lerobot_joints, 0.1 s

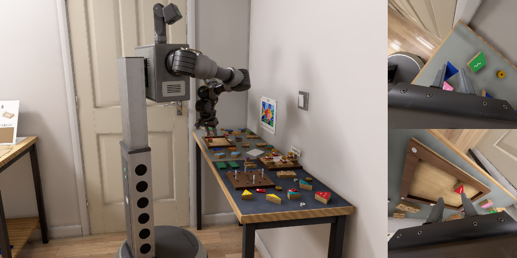R joints 77 -9 -117 110 -70 -49 -1, 381 58 69, 40 23 -88, -50 87 0, 41. L joints 89 22 -128 100 -74 -10 -94, 463 314 67, -4 37 -93, 99 13 0, 29. Torso joints 840. Base. Camera -476 -1504 527, 41 88 -23, 90 -43 -1
{"right_j1.pos": 76.9, "right_j2.pos": -9.1, "right_j3.pos": -116.9, "right_j4.pos": 110.4, "right_j5.pos": -70.3, "right_j6.pos": -48.5, "right_j7.pos": -1.2, "right_grip.pos": 37, "left_j1.pos": 88.8, "left_j2.pos": 22.5, "left_j3.pos": -128.2, "left_j4.pos": 99.6, "left_j5.pos": -73.9, "left_j6.pos": -9.6, "left_j7.pos": -94.4, "left_grip.pos": 27, "t1.pos": 840.0, "forward.pos": 0.0, "left.pos": 0.0, "turn_left.pos": 0.0}

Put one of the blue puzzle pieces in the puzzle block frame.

{"right_j1.pos": 80.0, "right_j2.pos": 0.4, "right_j3.pos": -116.0, "right_j4.pos": 118.5, "right_j5.pos": -67.1, "right_j6.pos": -44.7, "right_j7.pos": -9.7, "right_grip.pos": 37, "left_j1.pos": 90.4, "left_j2.pos": 15.4, "left_j3.pos": -127.4, "left_j4.pos": 96.9, "left_j5.pos": -75.2, "left_j6.pos": -2.8, "left_j7.pos": -87.0, "left_grip.pos": 22, "t1.pos": 840.1, "forward.pos": 0.0, "left.pos": 0.0, "turn_left.pos": 0.0}
